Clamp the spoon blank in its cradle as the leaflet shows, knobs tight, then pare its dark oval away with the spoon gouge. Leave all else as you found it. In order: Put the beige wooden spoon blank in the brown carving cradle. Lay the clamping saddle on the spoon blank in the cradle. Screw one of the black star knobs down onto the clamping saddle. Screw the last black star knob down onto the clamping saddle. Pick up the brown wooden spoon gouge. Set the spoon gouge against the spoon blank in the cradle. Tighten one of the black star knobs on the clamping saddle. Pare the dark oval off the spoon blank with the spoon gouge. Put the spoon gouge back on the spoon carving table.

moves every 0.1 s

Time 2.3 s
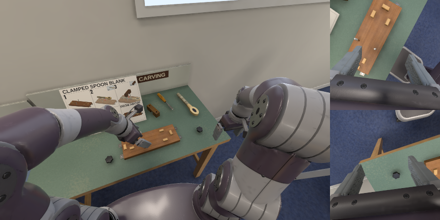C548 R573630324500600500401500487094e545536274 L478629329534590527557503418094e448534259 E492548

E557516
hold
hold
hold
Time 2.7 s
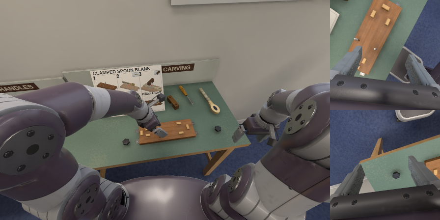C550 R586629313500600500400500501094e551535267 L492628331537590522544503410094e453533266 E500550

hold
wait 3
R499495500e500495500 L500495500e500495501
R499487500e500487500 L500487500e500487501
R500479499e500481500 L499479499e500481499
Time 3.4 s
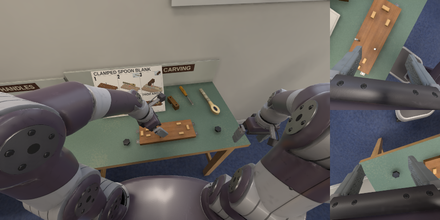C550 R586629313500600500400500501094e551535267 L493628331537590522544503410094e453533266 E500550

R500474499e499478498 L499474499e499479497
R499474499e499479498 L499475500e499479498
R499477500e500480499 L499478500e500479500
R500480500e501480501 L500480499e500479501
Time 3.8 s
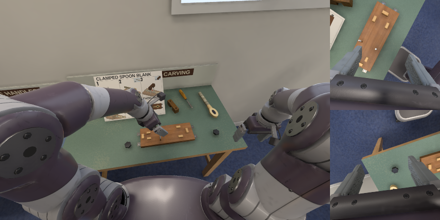C550 R586627313500600500400500501094e550535267 L492626332537590522544503410094e452533266 E500550

R500484500e502479503 L500483500e501479503
R499492500e502486503 Le501486504
R499497500 L499498500
hold
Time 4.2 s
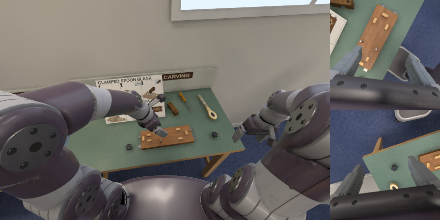C550 R586629313500600500400500501094e551535268 L492628332537590522544503410094e453533267 E500550

hold
hold
R499502508502499500464
R499505520504497500500
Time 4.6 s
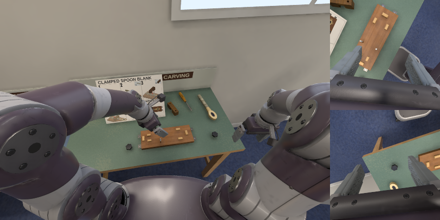C550 R586629315500600501400500501085e551536268 L492628332537590522544503410094e453533267 E500550

R498509536507496500500
R498512549510495500500
R497516558512494501500
R497518562514494501500
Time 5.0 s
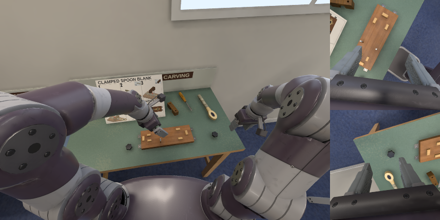C550 R585635334499599513400500493058e557539279 L492628332537590522544503410094e453533267 E500550

R497521563514494501500
R497522562514495501500
R496524561514496502500
R496525559513496502500
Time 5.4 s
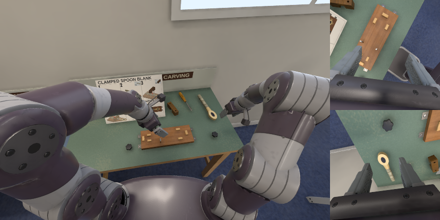C550 R584645362495595531401499485058e563548296 L492628331537590522544503410094e453533266 E500550

R497527558513496502500
R497529557513496502500
R497531556513496502500
R497531554513496502500
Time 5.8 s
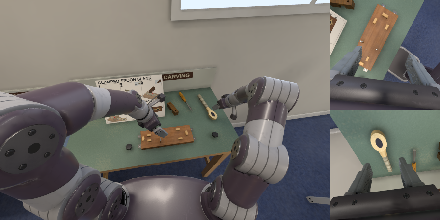C550 R583658387489588546402499479058e568563312 L492628331537590522544503410094e453533266 E500550

R497529551512496502500
R497527547511497502500
R497520535508498501500e505534520 Le499500501
R498512522506498501500
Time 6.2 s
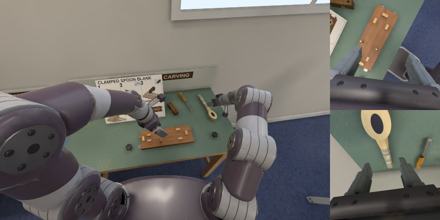C550 R582670406484581557403499474058e571581323 L492628331537590522544503410094e452533266 E500550

R499505510
R499500503
hold
hold
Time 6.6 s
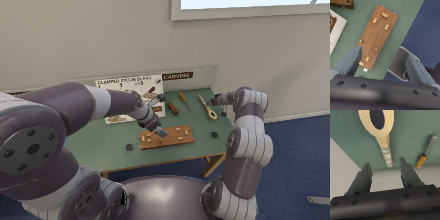C550 R582672409483579559404500473058e571584325 L492628331537590522544503410094e453533266 E500550

hold
hold
R500498499
R499497498
hold
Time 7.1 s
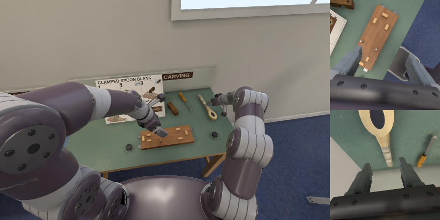C550 R582671409483579559404500473058e571584325 L492628331537590522544503410094e453533266 E500550

hold
hold
R498505503
R496513507
R493522512501499499500
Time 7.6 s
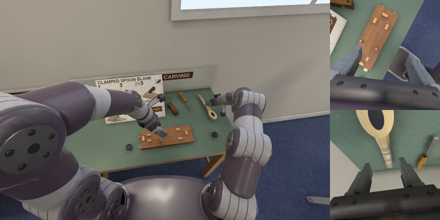C550 R582674411483579559404499473058e571587326 L492628331537590522544503410094e453533266 E500550

R491526516501499499500
R492526515
R494523512
R496516508
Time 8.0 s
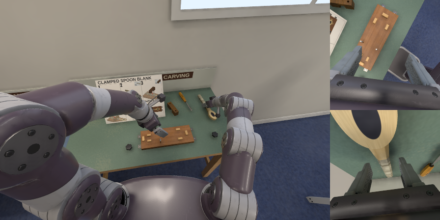C550 R579686417483579559404500472058e570600331 L492628331537590522544503410094e453533266 E500550

R497509505
R498504502
hold
hold
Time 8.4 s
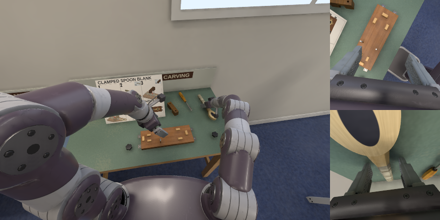C550 R578689419483579559404500472058e569603332 L492628331537590522544503410094e453533266 E500550

hold
R499498499500500500460
R499498499500500500460
R500499499500500500460
R500499499500500500477
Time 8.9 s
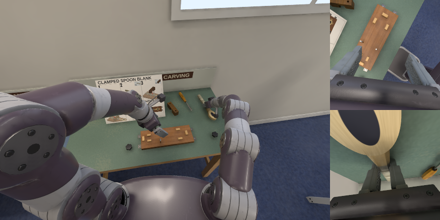C550 R578688419483579559404500472023e569603332 L492628331537590522544503410094e453533266 E500550

hold
hold
R499496499
R499492499
R496484496500498499500
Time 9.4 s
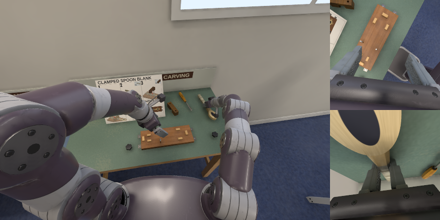C550 R578687419483579559404500472023e569602332 L492628331537590522544503410094e453533266 E500550

R490476491499495499500
R480472482498491499500 L499499498
R468473472497485498500
R460474465496480498500
